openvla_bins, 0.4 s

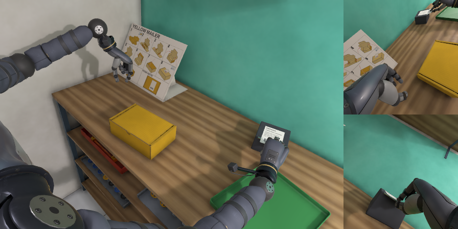R 366 113 869, 40 -5 91, 30 -94 -18, 0, tips 15 39 125, 17 53 126, 6 43 74, -10 40 66, -22 39 59. L -214 -153 1012, -15 90 41, -91 3 -42, 13, tips 15 -27 125, 15 -66 126, 6 -44 74, -10 -41 66, -22 -39 60. Base. Camera 1501, 6 -79 -61

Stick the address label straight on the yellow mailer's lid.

128 128 128 128 128 128 0 131 148 113 133 108 111 128 128 125 128 128 124 128 128 126 128 128 128 128 128 128 35 128 128 128 128 128 128 128 128 128 128 128 128 128 128 128 128 128 128
